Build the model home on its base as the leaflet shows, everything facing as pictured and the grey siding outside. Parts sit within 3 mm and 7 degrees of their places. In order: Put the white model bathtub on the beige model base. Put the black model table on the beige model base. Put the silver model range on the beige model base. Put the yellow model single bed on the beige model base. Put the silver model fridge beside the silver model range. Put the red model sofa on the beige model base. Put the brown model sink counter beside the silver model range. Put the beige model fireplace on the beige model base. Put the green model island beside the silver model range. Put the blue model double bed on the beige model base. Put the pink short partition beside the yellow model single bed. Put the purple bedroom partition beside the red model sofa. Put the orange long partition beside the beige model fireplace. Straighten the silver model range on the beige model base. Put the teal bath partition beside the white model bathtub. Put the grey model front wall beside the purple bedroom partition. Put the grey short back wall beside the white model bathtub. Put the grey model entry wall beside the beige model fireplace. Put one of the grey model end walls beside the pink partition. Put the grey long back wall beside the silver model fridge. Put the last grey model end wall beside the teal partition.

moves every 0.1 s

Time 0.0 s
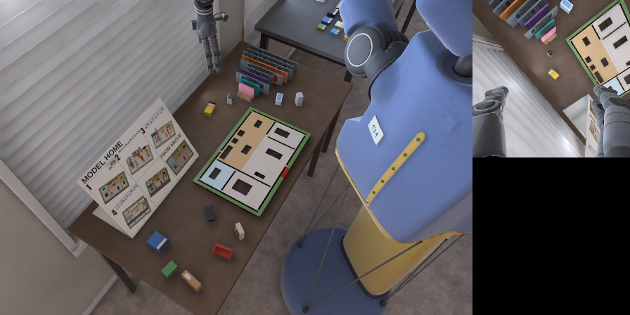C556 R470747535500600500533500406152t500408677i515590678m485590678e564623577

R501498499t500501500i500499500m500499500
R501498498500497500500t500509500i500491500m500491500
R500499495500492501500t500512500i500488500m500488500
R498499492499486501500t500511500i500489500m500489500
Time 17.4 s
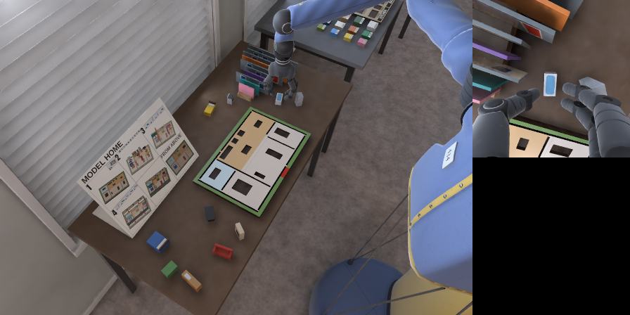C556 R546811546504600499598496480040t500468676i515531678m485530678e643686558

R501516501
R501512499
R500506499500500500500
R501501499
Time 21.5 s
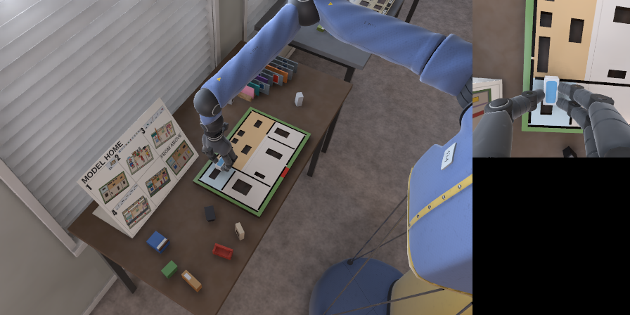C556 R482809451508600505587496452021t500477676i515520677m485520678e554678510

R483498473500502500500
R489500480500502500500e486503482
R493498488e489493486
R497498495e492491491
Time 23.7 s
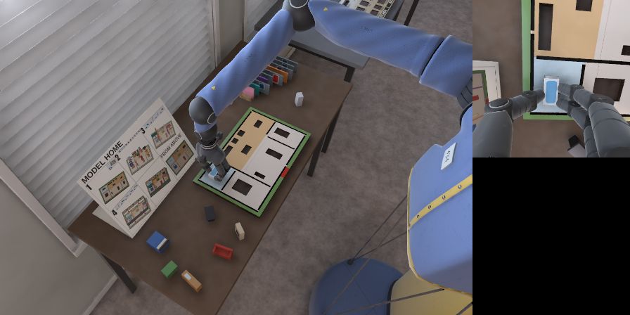C556 R477814444505600499586495450021t500477676i515520677m485520678e550679505

R502500500498500501500
hold
hold
hold
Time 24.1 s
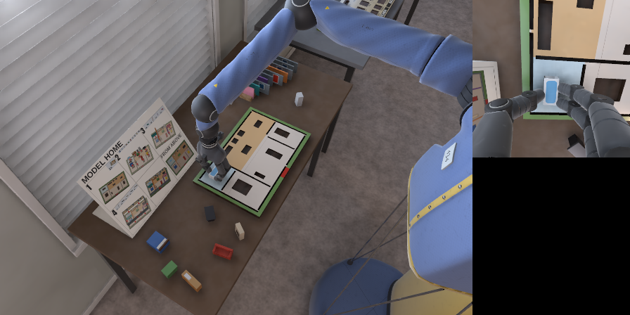C556 R477814444504600497586495450021t500477675i515520677m485520678e551679506

hold
hold
R500499500
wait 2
Rt500521492i500483494m500483494
R501498499t500508497i500493498m500493498
Rt500499500i500501500m500501500
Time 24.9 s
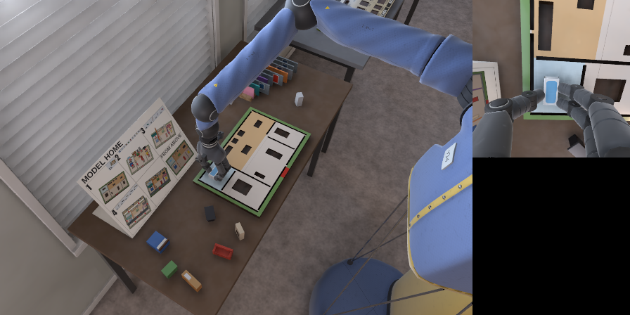C556 R477814444504600497586495450022t500476676i515521678m485521678e551679506

Rt500498500i500502500m500502500
Rt500497500i500503500m500503500
Rt500496500i500504500m500504500
Rt500489500i500511500m500512500
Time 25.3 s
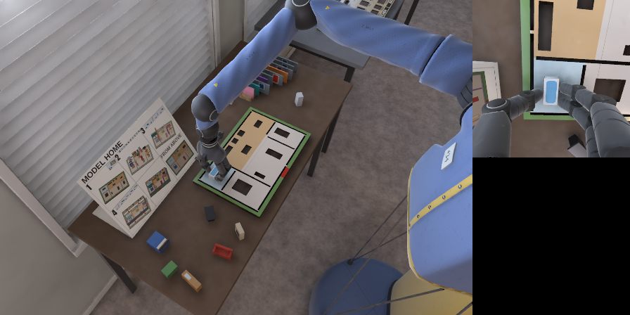C556 R477814444504600497586495450030t500473676i515525678m485525678e551679506

Rt500487500m500510500
R501498499t500487501
R501497499t500495501
R500493499t500502501
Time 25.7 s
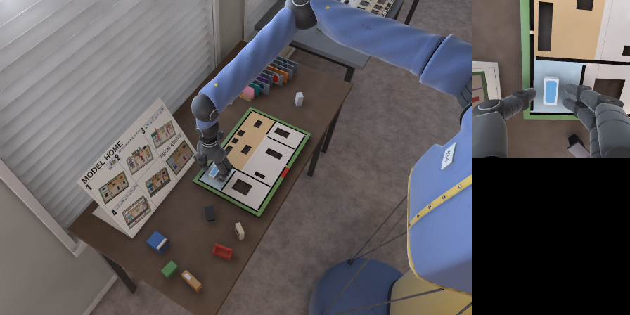C556 R478814444504600497586495450051t500460677i515534678m485534678e551679506

R500488499t500504500
R501481497501499500500
R501477493501497500500e496486497
R499482477500489500500e489487487
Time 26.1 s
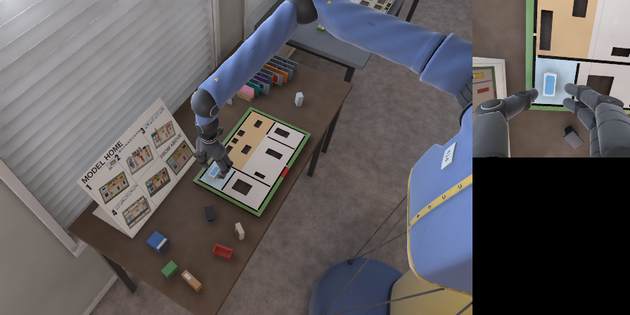C556 R477806442503600498589496454047t500464677i515534678m485534678e551674506

R498490461500480499500
R497496451501474499500
R497498447501472500500
R498499448500473500500
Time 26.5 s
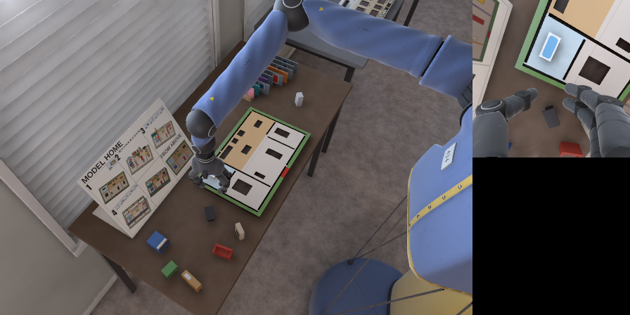C556 R477805421505600500600495492047t500464677i515534678m485534678e542671493

R498500451500474500500e478497464
R499501458500478501500e482496468
R499503466500482501500e486500474
R500506478500488500500e489504482
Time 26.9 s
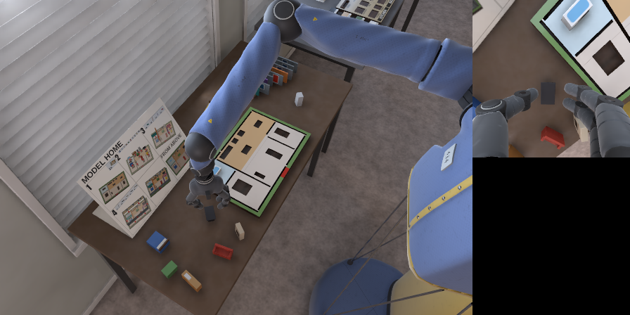C556 R476806404504600502597496523047t500464677i515534678m485534678e534669479

R500508487500494500500
hold
R501500498
R501499499
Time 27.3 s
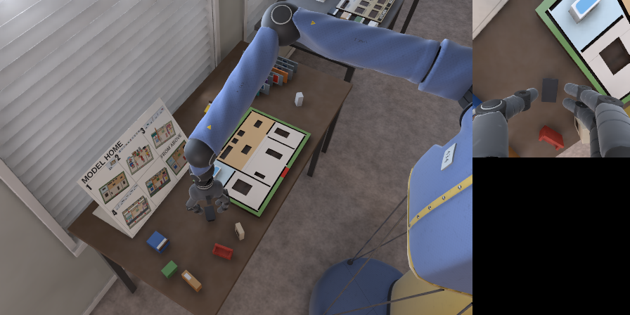C556 R476808402504600502596496526047t500464677i515534678m485534678e532670475

hold
hold
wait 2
R500506498499501500500
R500513497499503500500
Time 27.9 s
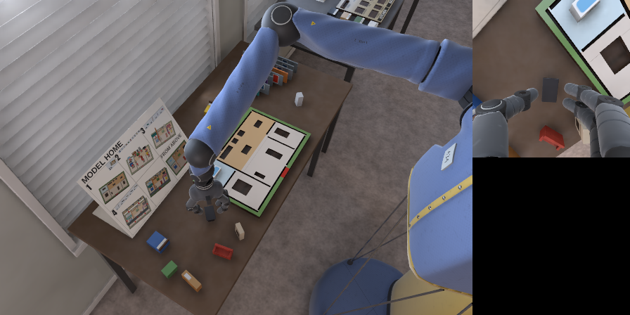C556 R476810402504600501597496526047t500464676i515534678m485534678e532671475

R501514497
R501511498
R501506499
R501501499
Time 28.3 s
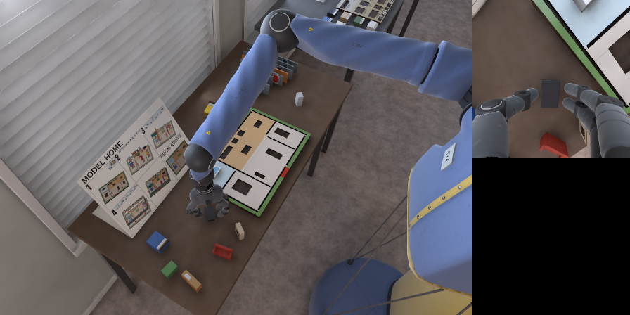C556 R476815402504600501597496524047t500464676i515534678m485534678e532675475

hold
hold
R500499499
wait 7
Rt500505500i500495500m500495500
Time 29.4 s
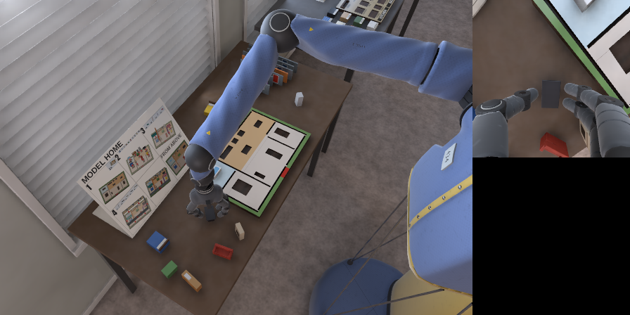C556 R476815402504600501597496524047t500464676i515534678m485534678e532675475

hold
Rt500505500m500495500
Rt500505500i500495500m500495500
Rt500505500i500495500m500495500
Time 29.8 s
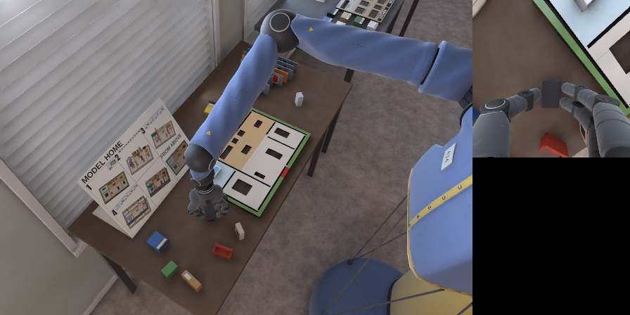C556 R476815402504600501597496524034t500471676i515528678m485527678e532675475

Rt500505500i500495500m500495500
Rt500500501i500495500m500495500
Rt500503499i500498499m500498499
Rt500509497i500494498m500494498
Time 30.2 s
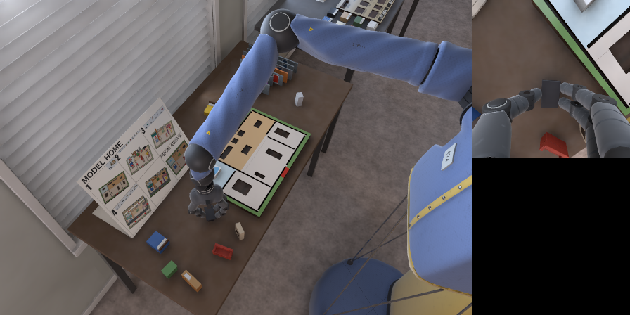C556 R476815402504600501597496524031t500472677i515525678m485525678e532675475

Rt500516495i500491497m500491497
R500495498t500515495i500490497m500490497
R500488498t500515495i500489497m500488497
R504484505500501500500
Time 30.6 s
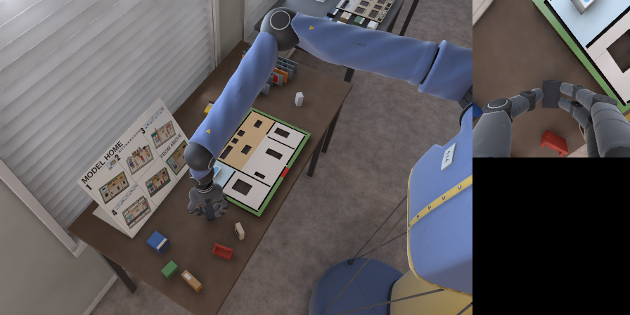C556 R476812401504600501597496523029t500474676i515525678m485525678e532674475

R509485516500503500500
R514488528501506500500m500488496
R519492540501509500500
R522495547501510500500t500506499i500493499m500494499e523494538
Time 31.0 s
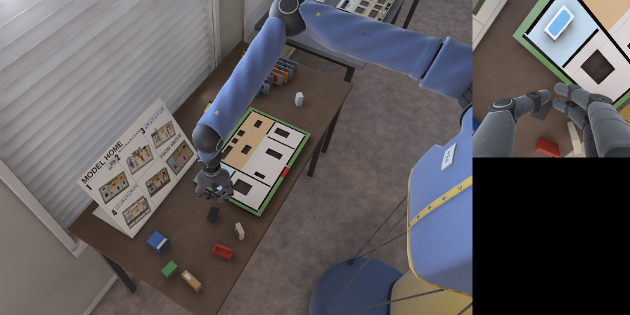C556 R482808417503600501599497513004t500487672i515515675m485513675e538671487

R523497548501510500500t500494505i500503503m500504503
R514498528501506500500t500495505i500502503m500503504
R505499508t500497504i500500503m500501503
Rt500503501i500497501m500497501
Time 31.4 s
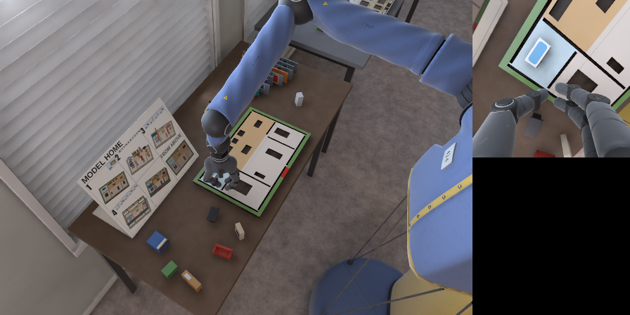C556 R487808427503600502600497506009t500484677i515515678m485515678e545669498

R500499498500500500500t500505500i500495500m500495500
Rt500505500i500494500m500494500
Rt500499500i500501500m500501500
R500498496500501500500t500488500i500511500m500511500
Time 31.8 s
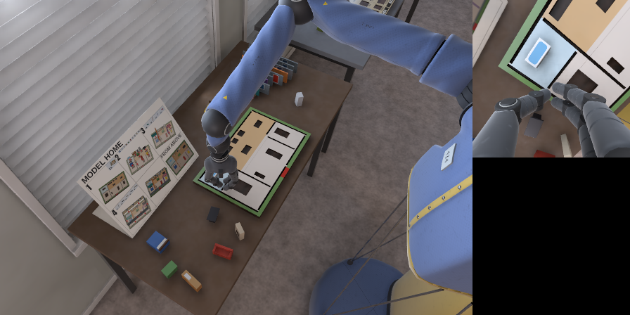C556 R487808427503600501600497505002t500487677i515512678m485512678e546669499

R498498489500503500500t500479500i500520500m500520500
R495499481500505500500t500480500i500520500m500520500
R493499475500507500500t500487500i500514500m500514500
R491499468500510500500
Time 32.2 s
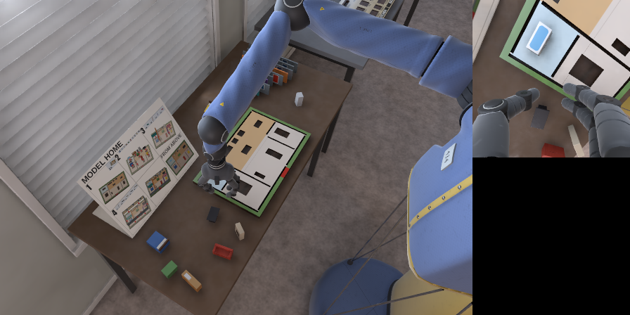C556 R484808418503600501600497496044t500466677i515532678m485532678e542671494

R489499462500512500500
R489498464500512500500t500499500
R491499468500510500500e486507479
R494499476499507500500e490504483
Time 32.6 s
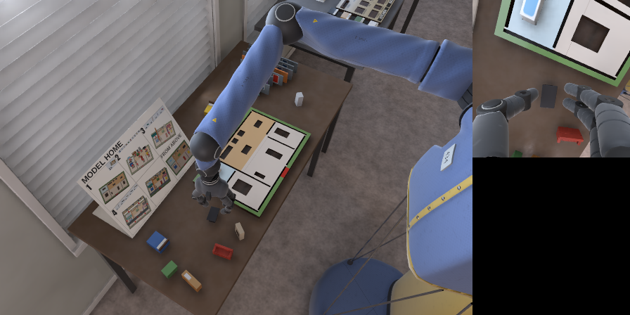C556 R480808404504600500598496479047t500465677i515534678m485534678e536675483

R495499484499505501500e494504490
R497499491e496505495
hold
R500498498500500500500
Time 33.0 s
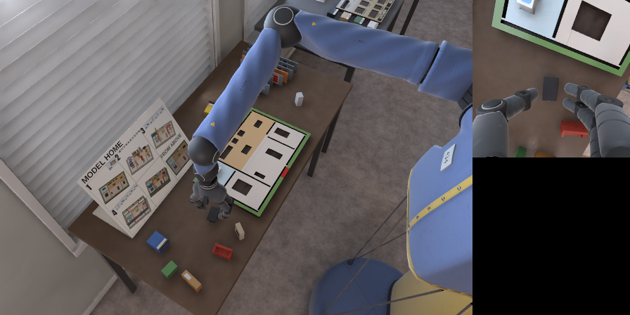C556 R479808401503600499597496476047t500465677i515534678m485534678e535675480

hold
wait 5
R501499498
hold
hold
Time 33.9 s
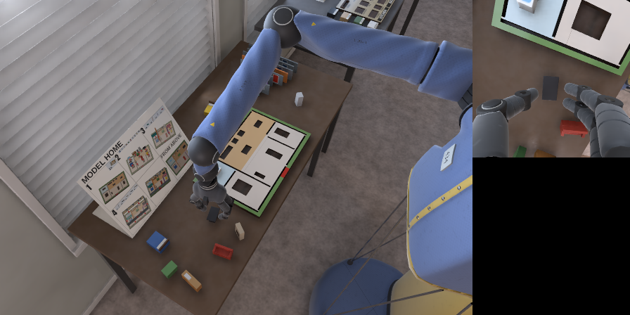C556 R479808400503600499597496476047t500465677i515534678m485534678e534675480

R501507500500502500500
R501515500501504500500
R501516500
R500512499
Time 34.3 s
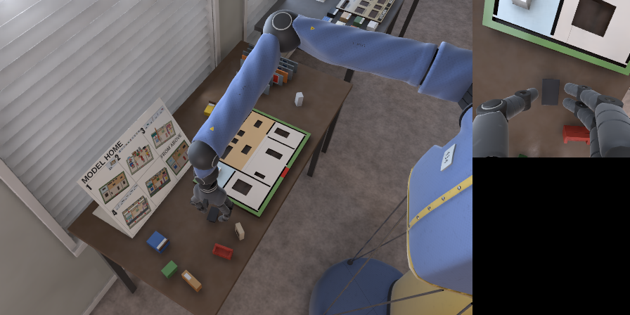C556 R479813401504600500596496473047t500465677i515534678m485534678e534679479

R501507498
hold
R501499499
hold
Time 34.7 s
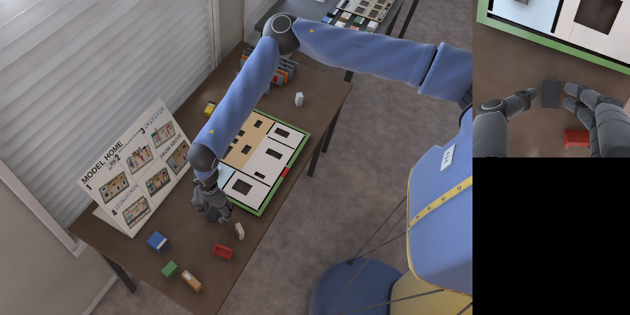C556 R479815401504600500596496473047t500465677i515534678m485534678e534681479

hold
Rt500505500i500495500m500495500
Rm500494500
Rt500505500i500495500
Rt500505500i500494500m500494500
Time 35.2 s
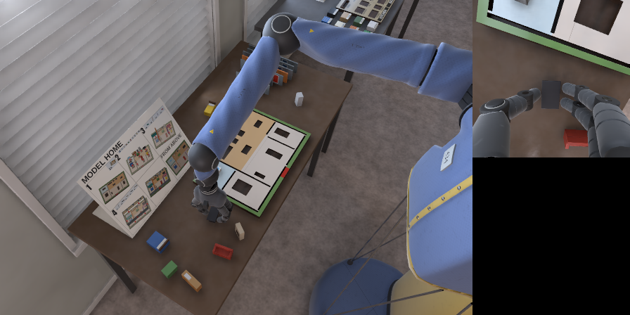C556 R479815401504600500596496473037t500470677i515529678m485529678e534681479

Rt500505500i500495500m500494500
Rt500505500i500495500m500494500
Rt500501500i500498500m500499500
Rt500506498i500496498m500496498
Rt500512496i500492497m500491497
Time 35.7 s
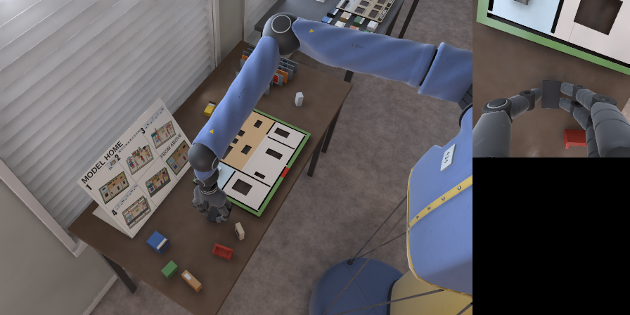C556 R479815401504600500596496473031t500472677i515526678m485526679e534681479

Rt500516494i500488496m500488496
R501498499i500489497
R501492499m500488496
R502486501
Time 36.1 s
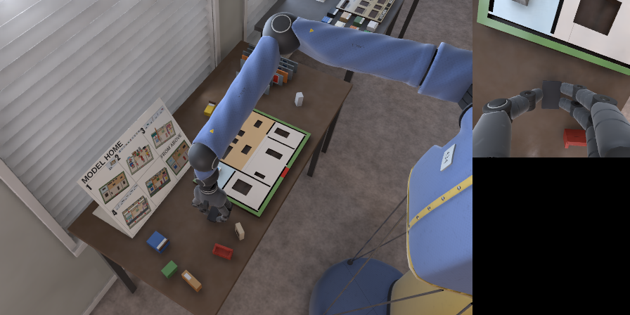C556 R479814401504600500596496473029t500474676i515525678m485525678e534680479

R505484509500501500500
R510485521
R516489535501502500500
R519494545501503499500
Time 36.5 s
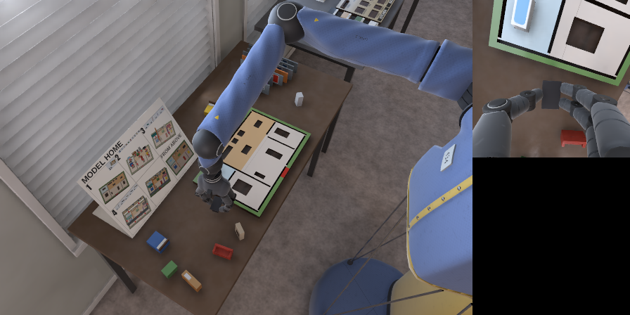C556 R483809410503600500596497471029t500474676i515525678m485525678e539676489

R521497549501504499500
R522498550501504499500
R522498550501503499500
R522498550501503499500e528491534
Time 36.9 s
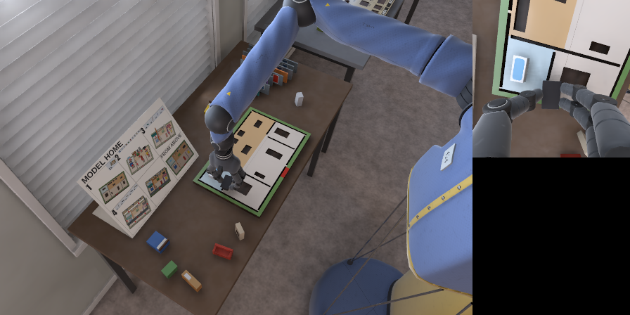C556 R492808433504600501594497466029t500474676i515525678m485525678e551675507

R523499550501504499500e529491532
R523499551502504499500e531496533
R522499551502503499500e531497530
R522499551501503499500e533498529
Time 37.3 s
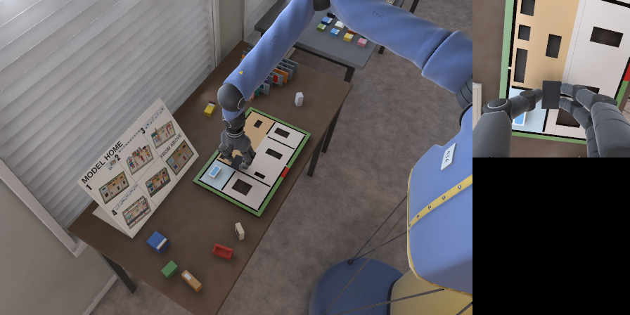C556 R501808457505600502592496461029t500474676i515525678m485525678e565671521

R522499550501504499500e533498527
R522499550502504500500e533498525
R522498550502503500500e534499524
R522498550501503499500e535500523
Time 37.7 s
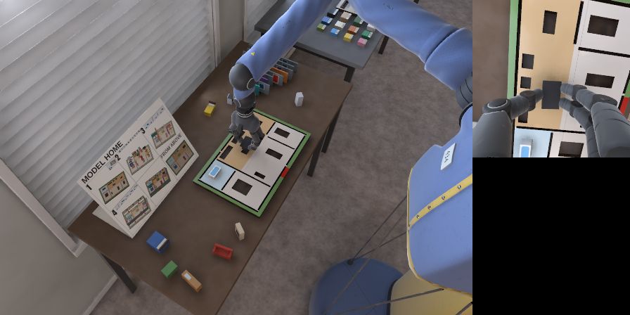C556 R510808480505600504590497456029t500474676i515525678m485525678e581669534

R522499549501504499500e534499521
R521499547501504499500e530499517
R517498540502503499500
R515499531
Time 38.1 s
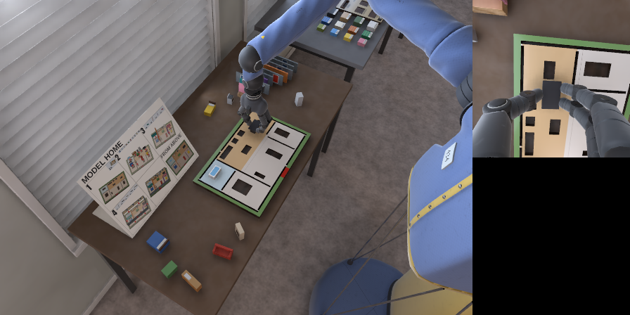C556 R518809501507600504587496451029t500474676i515525678m485525678e595668543

R510499522501501500500
R507499515
R504499507501501500500
hold
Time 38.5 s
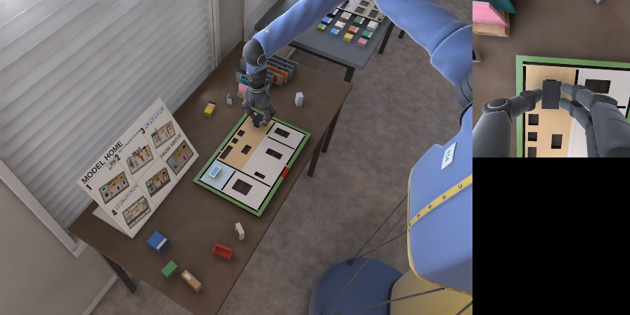C556 R521809509507600505586496450029t500474676i515525678m485525678e600669545

hold
hold
hold
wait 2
R500498498
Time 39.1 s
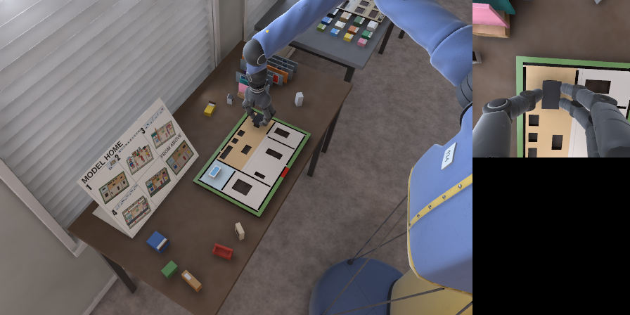C556 R521809509507600505586497450029t500474676i515525678m485525678e600669545

hold
hold
hold
R501498500
R502498500
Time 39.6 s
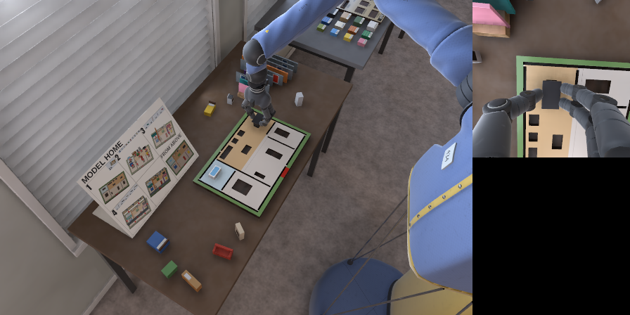C556 R521809509507600505586497450029t500474676i515525678m485525678e600669545

R502499500
R501501500
R500502499
R500503498
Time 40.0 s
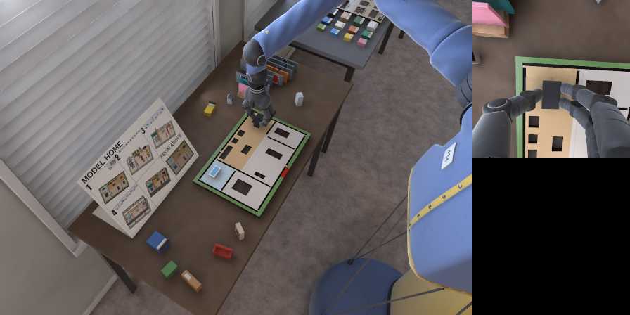C556 R521810509507600505586497450029t500474676i515525678m485525678e600669545

R500503497
R500502496499499501500
R500502497497500502500
R502503500495500503500
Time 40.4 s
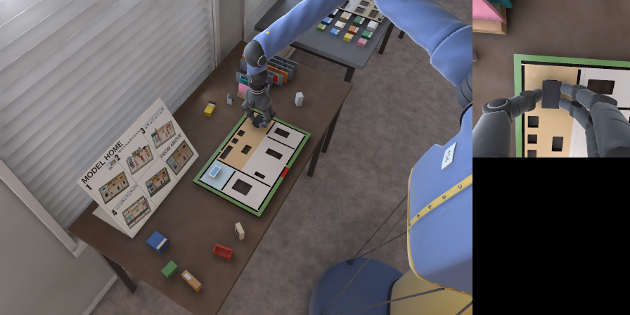C556 R521812509505600502586496450029t500474676i515525678m485525678e601671546

R502502501495500503500
R502502500497500503500
hold
R500499499
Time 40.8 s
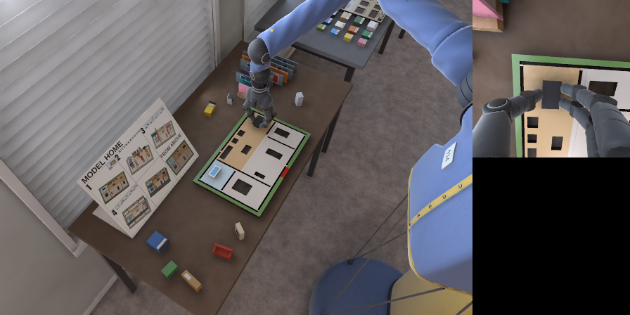C556 R521813509502600498587497450029t500474676i515525678m485525678e605672548

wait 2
Rt500511496i500490497m500490497
R500498499t500504499i500496499m500496499
R501498499500500500500t500499500i500501500m500501500
Rt500498500i500502500m500502500
Rt500497500i500503500m500503500
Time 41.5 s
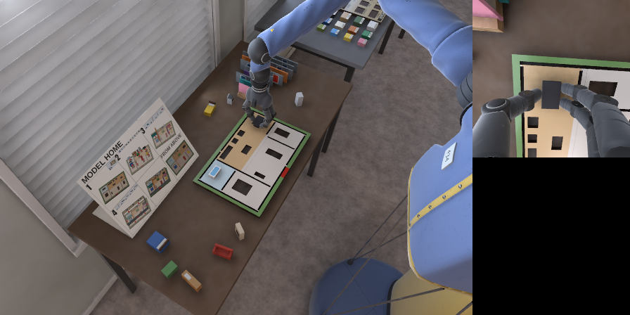C556 R521813509503600498587497450033t500471676i515527678m485527678e606672548

R500498498t500497500i500504500m500504500
hold
R501498499t500498500m500503500
hold
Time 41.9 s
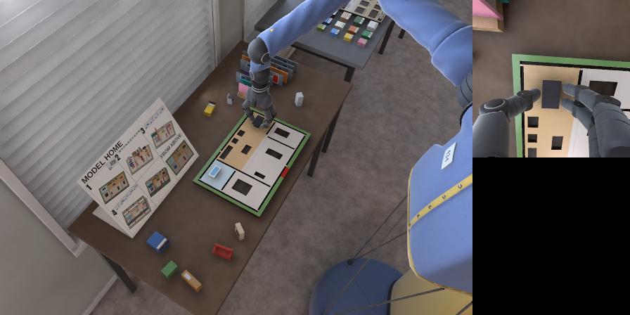C556 R521813509503600498587497450039t500469676i515530678m485530678e606672548

R501496499t500499500i500501500
R500492499
R500487499
R500479499e503490501
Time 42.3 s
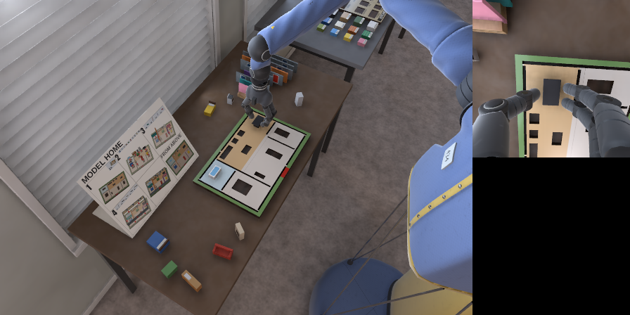C556 R521809509502600498587497450041t500468677i515531678m485531678e607671548

R498474502e500487499
R486479515500500498500
R473488530
R464495538500501497500
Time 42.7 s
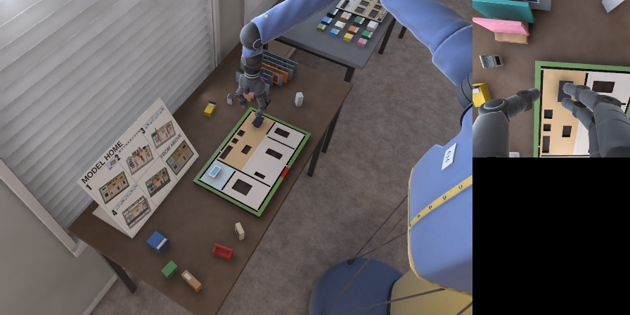C556 R513802519504600498587495450041t500468677i515531678m485531678e604666547

R462498541501501497500
R462499539501500498500e462502481
R464499538501500498500
R470500533501501498500
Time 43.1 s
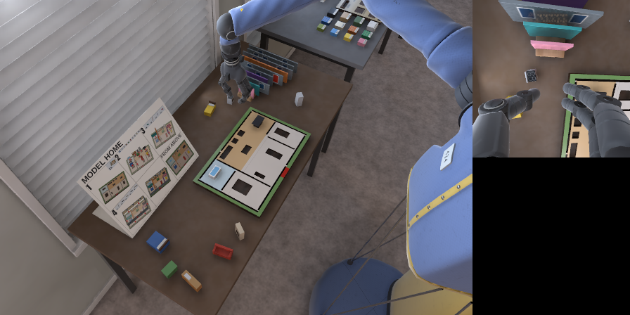C556 R495802536509600497586491449041t500468677i515531678m485531678e589667539

R476502526
R485506516502500500500
R492507508
R498505503
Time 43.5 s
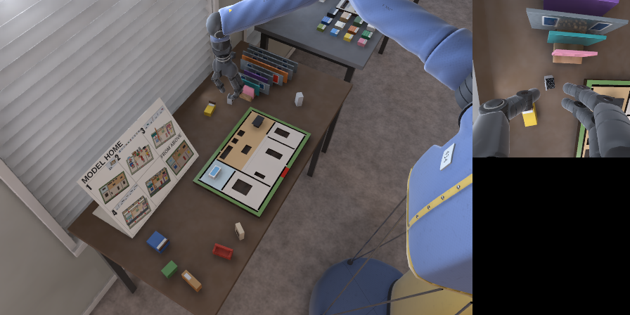C556 R489805543510599498585490449041t500468677i515531678m485531678e580670533

hold
hold
hold
hold
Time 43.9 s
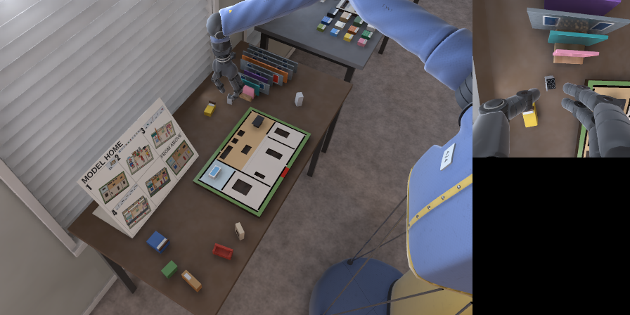C556 R489805542510600498586491449041t500468677i515531678m485531678e580671533

R501500499500505500500t500503500i500497500m500496500
R501501499500510500500t500504499i500497499m500497499
R501503500501513500500t500503500i500497500m500497500
R501505500501515500500t500504499i500496499m500497499
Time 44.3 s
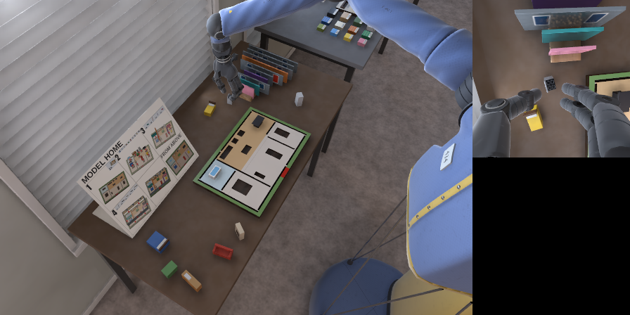C556 R489807543510600497576491436035t500471676i515528678m485528678e580673534

R501511499500512500500t500500501i500499500m500499500
R501517499500506500500t500503499i500498499m500497499
R501516498t500499501i500501501m500501501
R501511499
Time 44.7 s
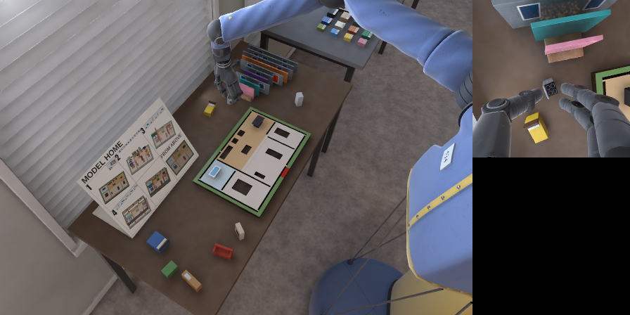C556 R489814543510599496571491430032t500473676i515527678m485527678e579678533

R501504499i500501501m500501501
R501500498t500499500
R501499498
hold
hold
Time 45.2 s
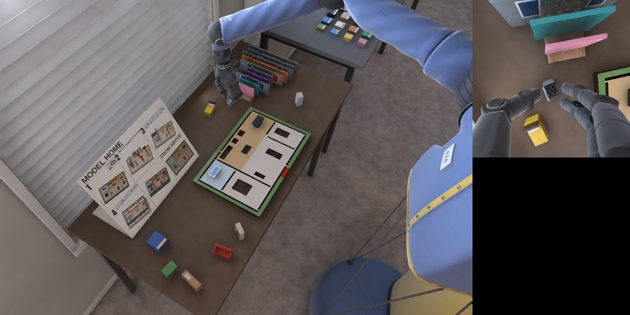C556 R489815543509599496571491430034t500471677i515528678m485527678e579679533

hold
Rt500508500i500491500m500491500
Rt500512500i500488500m500488500
Rt500505500i500496500m500496500
Rt500508498i500494498m500494498
